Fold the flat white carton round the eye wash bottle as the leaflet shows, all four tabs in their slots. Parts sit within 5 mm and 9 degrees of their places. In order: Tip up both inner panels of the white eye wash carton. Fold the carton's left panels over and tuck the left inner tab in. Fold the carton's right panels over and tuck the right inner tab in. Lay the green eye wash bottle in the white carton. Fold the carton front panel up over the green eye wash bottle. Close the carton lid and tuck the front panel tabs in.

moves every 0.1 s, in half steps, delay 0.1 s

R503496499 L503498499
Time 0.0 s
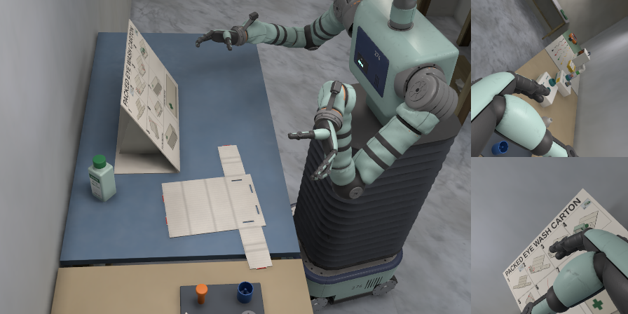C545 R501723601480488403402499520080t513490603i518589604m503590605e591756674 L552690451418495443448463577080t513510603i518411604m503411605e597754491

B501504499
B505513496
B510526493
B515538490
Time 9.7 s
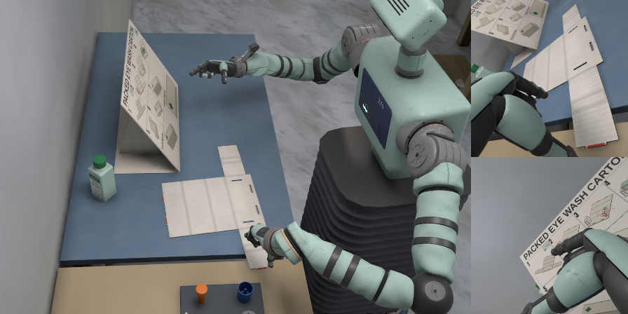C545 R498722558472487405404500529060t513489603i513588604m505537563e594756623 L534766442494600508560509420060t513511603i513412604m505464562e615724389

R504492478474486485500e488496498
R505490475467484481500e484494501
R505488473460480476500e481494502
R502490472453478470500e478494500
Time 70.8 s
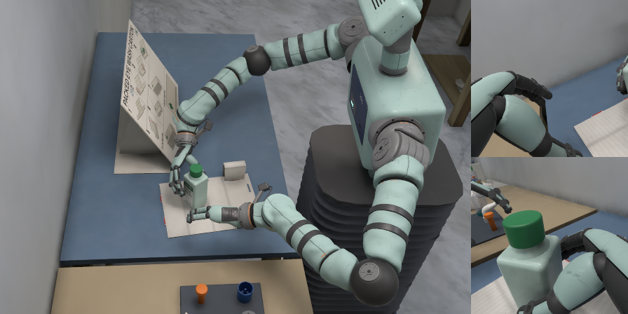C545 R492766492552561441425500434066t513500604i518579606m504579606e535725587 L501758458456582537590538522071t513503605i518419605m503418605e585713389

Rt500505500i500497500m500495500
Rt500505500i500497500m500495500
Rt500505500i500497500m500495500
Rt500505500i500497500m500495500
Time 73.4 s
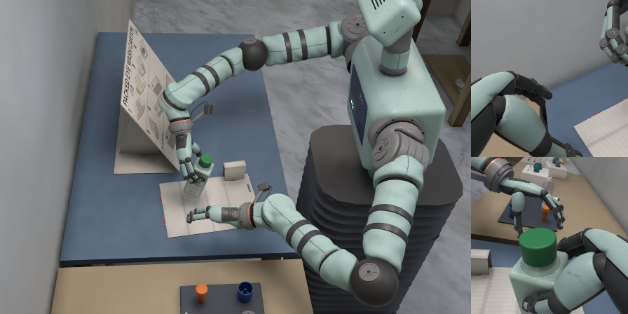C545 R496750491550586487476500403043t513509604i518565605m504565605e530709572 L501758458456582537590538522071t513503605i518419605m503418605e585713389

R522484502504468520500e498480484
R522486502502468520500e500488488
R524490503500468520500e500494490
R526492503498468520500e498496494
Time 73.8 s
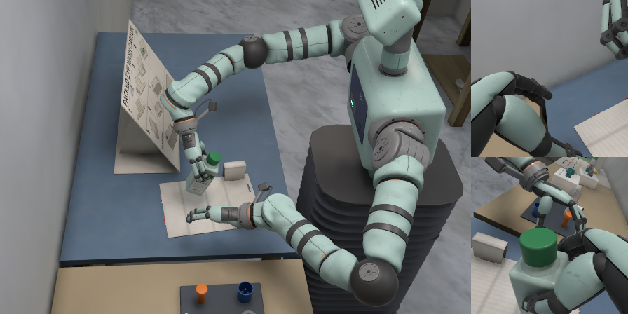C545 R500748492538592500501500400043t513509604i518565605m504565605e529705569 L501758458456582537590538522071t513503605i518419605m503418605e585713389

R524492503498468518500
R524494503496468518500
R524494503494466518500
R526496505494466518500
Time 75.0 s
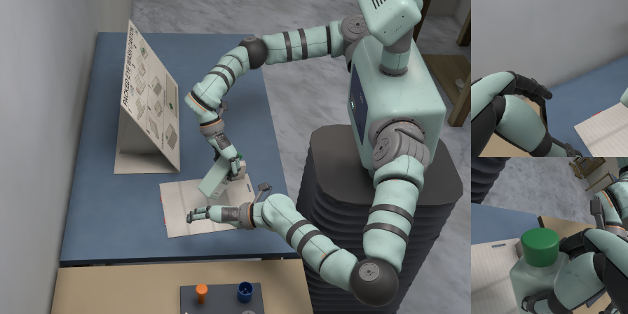C545 R514749492495600495571500430043t513509604i518565605m504565605e530710574 L501758458456582537590538522071t513503605i518419605m503418605e585713390

R522500506484468512500
R522502506484468512500
R520502506484468510500
R520502504484468508500
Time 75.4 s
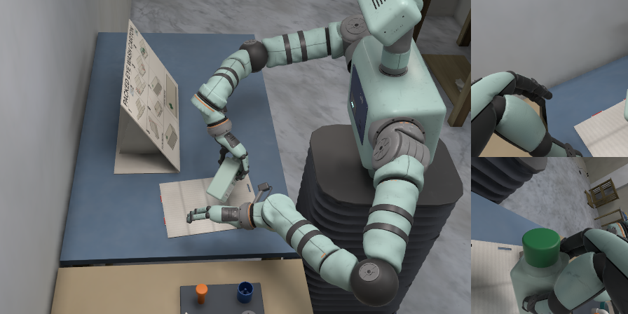C545 R517750493489598483585500447043t513509604i517565605m504565605e531714576 L501758458456582537590538522071t513503605i518419605m503418605e585713390

R520504504482468508500e506516504
R520506506482468508500
R518508506482468506500
R514510506482468504500
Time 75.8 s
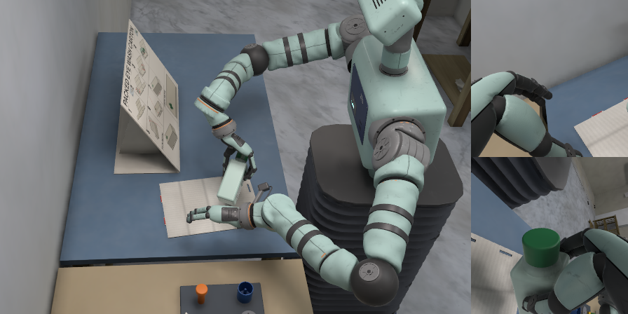C545 R521752493490593465596500473043t513509604i517565605m504565605e533719577 L501758458456582537590538522071t513503605i518419605m503418605e585713390

R512512506480466504500
R510514506480466504500
R510514504480468502500
R510514504480468500500
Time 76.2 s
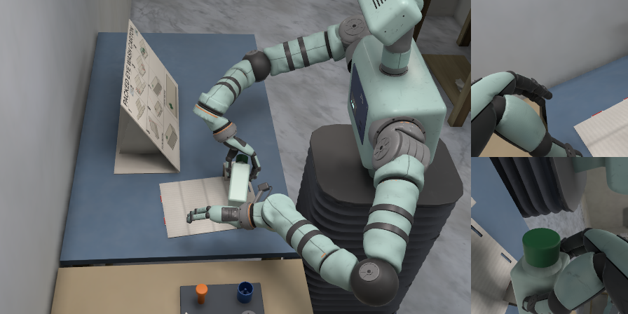C545 R524755494499587450600500498043t513509604i517565605m504565605e535725576 L501758458456582537590538522071t513503605i518419605m503418605e585713390

R510514506482468500500
R508512504482470498500
R504506504488482498500
hold
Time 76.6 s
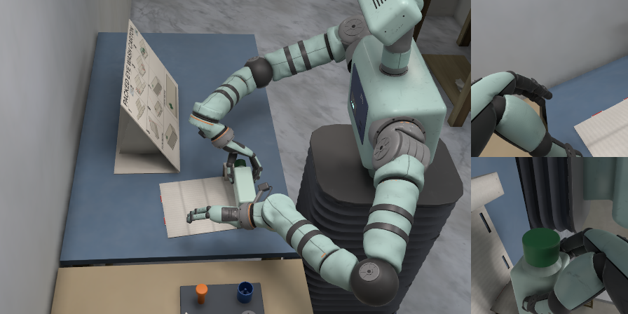C545 R525758494512580441598500519043t513509604i517565605m504565605e536727574 L501758458456582537590538522071t513503605i518419605m503418605e585713390

hold
hold
hold
R502494512494500500500
R501494524486500498500
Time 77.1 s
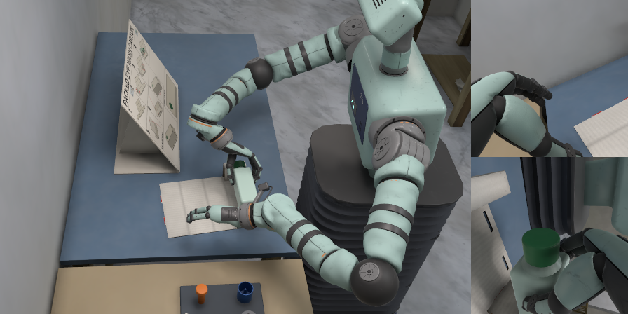C545 R526759494513579440598500522043t513509604i517565605m504565605e536727573 L501758458456582537590538522071t513503605i518419605m503418605e585713390

R501498528482500498500
R501504528482500498500
R502508518
R502508508496500498500
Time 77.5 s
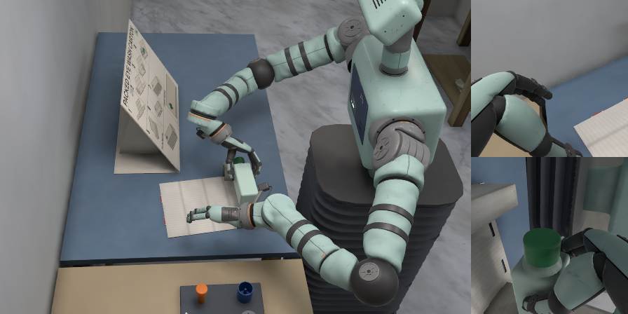C545 R525760499515570431598501521043t513509604i517565605m504565605e539733581 L501758458456582537590538522071t513503605i518419605m503418605e585713390

hold
hold
hold
hold
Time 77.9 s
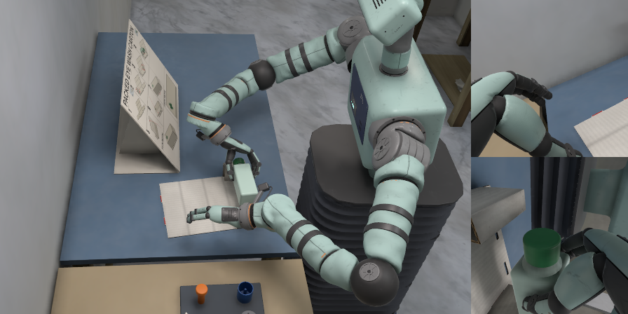C545 R526761499515570430598500521043t513509604i517565605m504565605e539733581 L501758458456582537590538522071t513503605i518419605m503418605e585713390

hold
R502510502
R502526502498500500500t500522496m500492498
R502530502
R502530502498500500500
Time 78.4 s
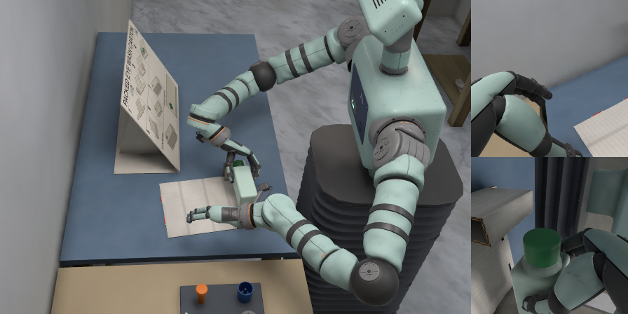C545 R525764499516570430598500522043t513509604i517565605m504565605e540735580 L501758458456582537590538522071t513503605i518419605m503418605e585713390

R502530502
R502528502
R504524502
R504518504
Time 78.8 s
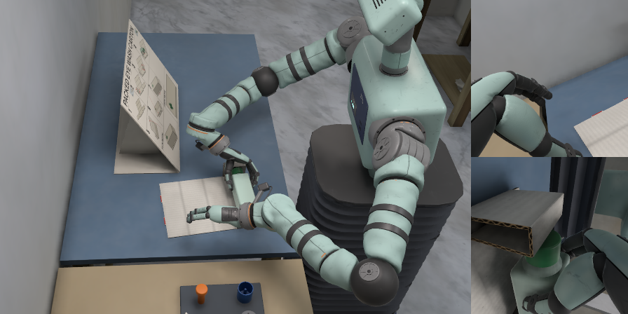C545 R525772499516569429598500522043t513509604i517565605m503566605e543739578 L501758458456582537590538522071t513503605i518419605m503418605e585713390

R502512502
R502510502t499516498i500490499m500494499
R502506502t500506500i500497500m500498500
Rt500499500i500501500m500501500
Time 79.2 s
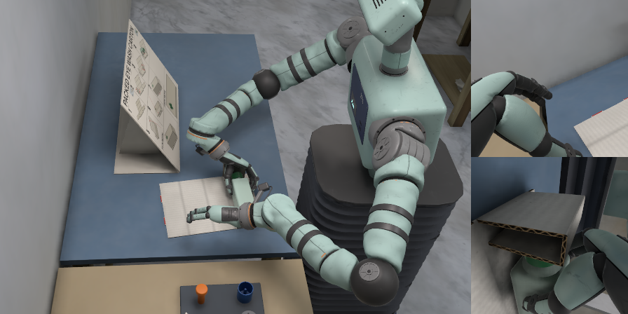C545 R526776499516569429598500522044t512509604i517565605m503566605e543740577 L501758458456582537590538522071t513503605i518419605m503418605e585713390

Rt501499500i500501500m500501500
Rt501499500i500502500m500502500
Rt501498500i500502500m500502500
Rt500495500i500506500m500507500
Rt500494500i500508500m500508500
